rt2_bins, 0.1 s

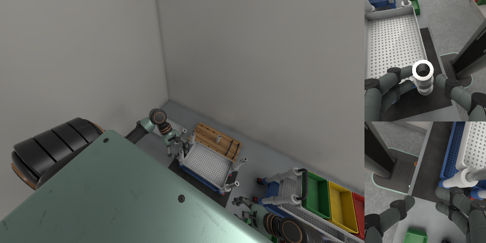R 231 -169 216, -1 42 -91, 94 32 14, 30, tips 0 -24 145, 12 23 146, -12 23 147. L 296 167 264, -14 -62 -77, -96 26 -4, 31, tips 0 24 145, 12 -23 146, -12 -25 146. Base. Head 33 55. Camera 111 40 878, 48 31 -82, 55 -84 0

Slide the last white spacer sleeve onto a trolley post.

0 128 128 128 128 128 128 195 128 128 128 128 128 128 128 128 128 128 128 128 128 128 128 180 128 128 128 128 127 129 128 128 128 128 128 128 128 128
